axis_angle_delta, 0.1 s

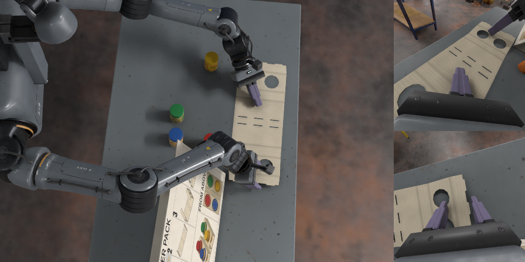R 715 -212 28, 43 -4 -90, -16 -99 -3, 55. L 736 43 20, 34 -76 -55, -91 -40 -1, 0. Base. Camera 460 -774 1965, 4 35 -94, 100 -4 2

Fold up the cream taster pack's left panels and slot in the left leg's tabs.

right position: -0.2 0.0 -0.1; rotation: -0.32 0.94 -0.11 0.1
left position: -0.6 0.1 -1.3; rotation: 0.73 0.68 0.08 1.5; gripper: 0.0
base: 0.0 0.0 0.0
